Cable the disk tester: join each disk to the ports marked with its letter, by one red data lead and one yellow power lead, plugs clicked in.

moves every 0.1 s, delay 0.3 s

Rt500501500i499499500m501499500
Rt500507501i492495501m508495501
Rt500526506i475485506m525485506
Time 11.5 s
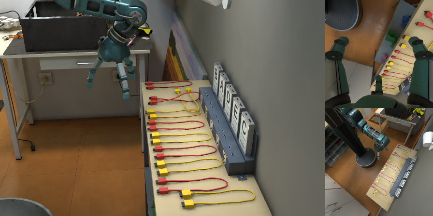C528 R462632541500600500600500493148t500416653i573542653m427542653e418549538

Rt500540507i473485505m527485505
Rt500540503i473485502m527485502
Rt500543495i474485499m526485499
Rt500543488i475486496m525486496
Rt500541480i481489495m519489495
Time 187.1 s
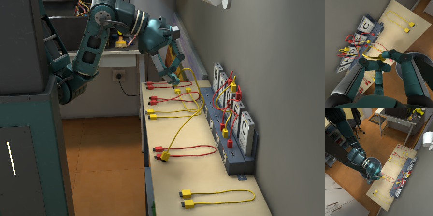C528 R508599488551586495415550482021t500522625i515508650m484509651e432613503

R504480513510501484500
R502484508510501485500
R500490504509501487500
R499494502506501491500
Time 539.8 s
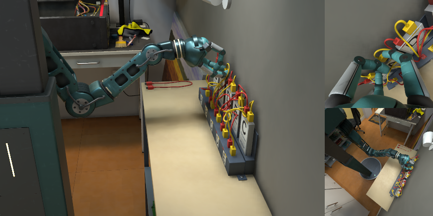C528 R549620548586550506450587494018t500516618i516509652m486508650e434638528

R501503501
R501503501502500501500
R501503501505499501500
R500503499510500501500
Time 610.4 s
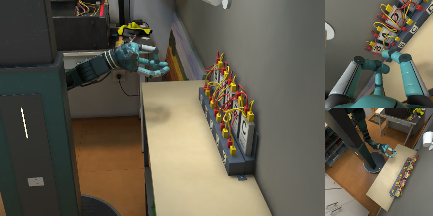C528 R500619552596525512475597504020t500517618i515509652m481511652e383646566

R500500500t500491515i502501500m501499500
Rt500465531i507504500m497502500
Rt500461529i512507500m492505500
Rt500460517i515508500m487508500
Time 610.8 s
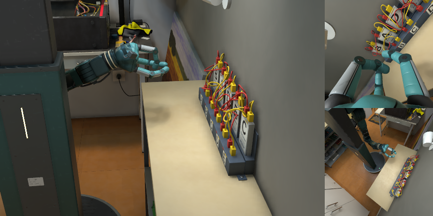C528 R500619552596524512475597504020t500516619i515509652m481511652e382646567

Rt500471506i516509500m485509500
Rt500477502i516509500m484509500
Rt500481500i516509500m484509500
Rt500481500i516509500m484509500
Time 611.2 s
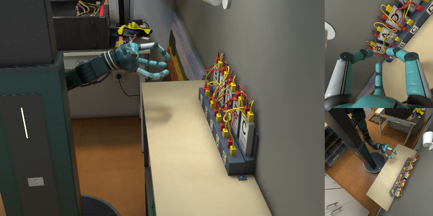C528 R500619552596524512475597504045t500471651i528516652m472516652e383646567

Rt500481500i516509500m484509500
Rt500484500i516509500m484509500
Rt500484500i516509500m484509500
Rt500485500i515509500m484509500
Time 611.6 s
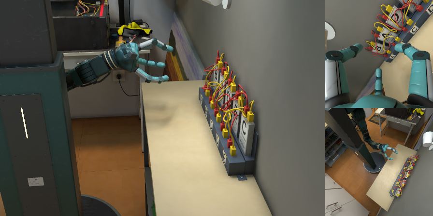C528 R500619552596524512475597504093t500445653i547527653m453527653e383646567

Rt500487501i512507500m486508500
Rt500492500i508505499
Rt500495500
Rt500496499
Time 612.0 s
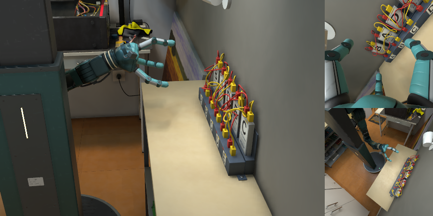C528 R500619552596524512475597504138t500424653i567539653m432539653e383646567

hold
Rt500499500
hold
hold
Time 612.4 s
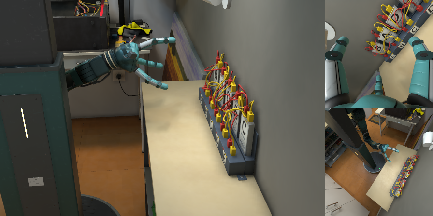C528 R500619552596524512475597504148t500416653i573542652m426542653e383646567

hold
hold
hold
hold
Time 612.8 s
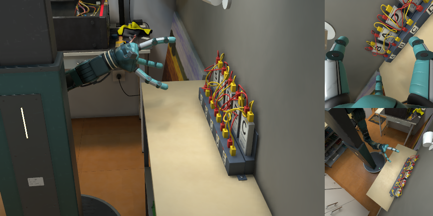C528 R500619552596524512475597504148t500415653i573542652m426542653e383646567

hold
hold
hold
hold
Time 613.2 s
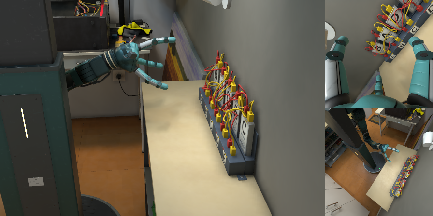C528 R500619552596524512475597504148t500415653i573542652m426542653e383646567

done
